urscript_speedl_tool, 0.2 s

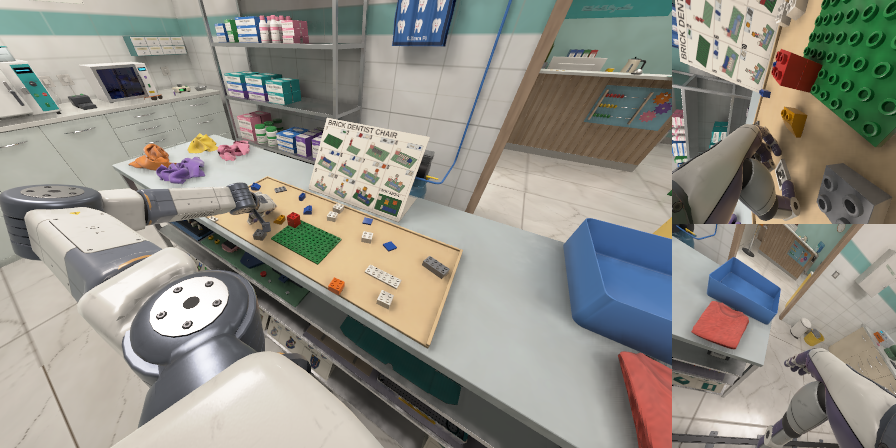R 537 213 -280, 0 100 0, 78 0 62, 96, tips 15 -12 123, 21 106 124, 4 106 125, -13 107 122, -28 104 102. L -276 510 666, -44 84 33, -60 0 -80, 23, tips 17 -21 107, 16 -74 108, 6 -44 74, -10 -40 66, -22 -39 59. Base. Head 52 39. Camera 520, 0 63 78, 100 0 0

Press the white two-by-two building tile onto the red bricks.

speedl(in_tool([0.000, 0.000, 0.000, 0.00, 0.00, 0.00]), a=5) # right
rq_move(0) # right
set_thumb([0.000, 0.000, 0.000]) # right
set_index([0.000, 0.000, 0.000]) # right
set_middle([0.000, 0.000, 0.000]) # right
set_ring([0.000, 0.000, 0.000]) # right
set_little([0.000, 0.000, 0.000]) # right
speedl(in_tool([0.000, 0.000, 0.000, 0.00, 0.00, 0.00]), a=5) # left
rq_move(230) # left
set_thumb([0.000, -0.015, 0.000]) # left
set_index([0.001, 0.006, 0.001]) # left
set_middle([0.000, 0.000, 0.000]) # left
set_ring([0.000, 0.000, 0.000]) # left
set_little([0.000, 0.000, 0.000]) # left
set_base([0.000, 0.000, 0.00])
set_head([0.00, 0.00])
